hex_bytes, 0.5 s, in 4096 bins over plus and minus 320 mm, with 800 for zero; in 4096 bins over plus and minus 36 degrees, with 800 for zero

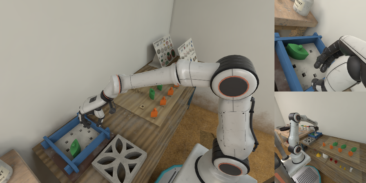R -235 591 449, -8 100 -2, -100 -8 -4, 28, tips 21 42 176, 34 91 178, 9 91 178, -14 57 94, -30 56 85. Base. Camera 736, 0 63 78, 100 -1 0

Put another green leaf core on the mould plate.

56E5767D183B79EE9ACB8800800800800800800800800800800800800800800800800800800
